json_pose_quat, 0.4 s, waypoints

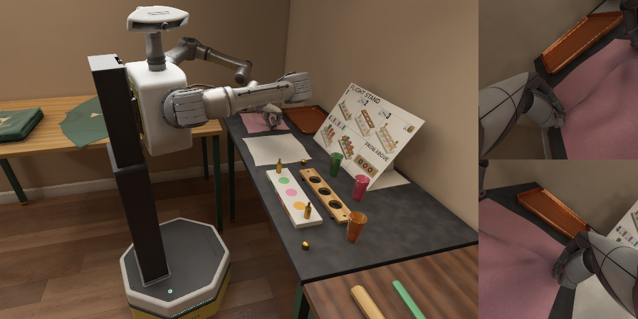R 600 61 13, 0 0 -100, 96 -28 1, 0, tips 18 45 130, 19 54 130, 7 47 73, -11 44 65. L 650 263 14, 0 0 -100, -96 28 0, 0, tips 17 -38 132, 20 -51 129, 7 -47 71, -11 -45 63. Base. Camera -162 -1050 670, 39 75 -54, 89 -46 0
{"right": {"position": [0.600, 0.061, 0.013], "rotation": [0.003, 0.800, 0.600, 0.000], "gripper": 0.000, "thumb": [0.018, 0.045, 0.130], "index": [0.019, 0.054, 0.130], "middle": [0.007, 0.047, 0.073], "ring": [-0.011, 0.044, 0.065]}, "left": {"position": [0.650, 0.263, 0.014], "rotation": [0.001, -0.602, 0.799, 0.000], "gripper": 0.000, "thumb": [0.017, -0.038, 0.132], "index": [0.020, -0.051, 0.129], "middle": [0.007, -0.047, 0.071], "ring": [-0.011, -0.045, 0.063]}, "base": [0.000, 0.000, 0.000]}

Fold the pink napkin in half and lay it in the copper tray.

{"right": {"position": [0.605, 0.059, 0.011], "rotation": [0.004, 0.800, 0.600, 0.000], "thumb": [0.021, 0.076, 0.114], "index": [0.024, 0.029, 0.115], "middle": [0.007, 0.047, 0.069], "ring": [-0.011, 0.045, 0.061]}, "left": {"position": [0.655, 0.261, 0.012], "rotation": [0.000, -0.602, 0.799, 0.000], "thumb": [0.020, -0.069, 0.116], "index": [0.024, -0.031, 0.116], "middle": [0.007, -0.048, 0.068], "ring": [-0.011, -0.046, 0.060]}}
